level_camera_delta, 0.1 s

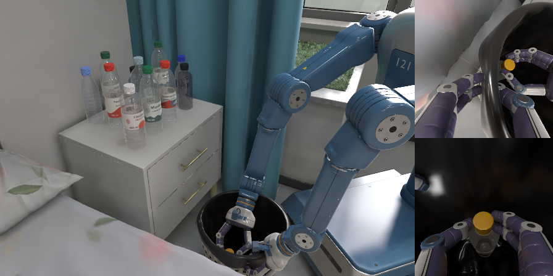R 72 841 663, -34 67 -67, -89 0 45, 26, tips 0 -23 145, 12 20 147, -12 20 147. L 128 786 577, -48 85 22, -1 -26 96, 1, tips 0 10 147, 12 -7 147, -12 -9 147. Camera 1045, 0 53 85, 100 0 0

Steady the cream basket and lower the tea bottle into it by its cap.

R499501500500500500507t500496500i500504500m500504500 L500500500500500500499t500469481i500523487m500523488
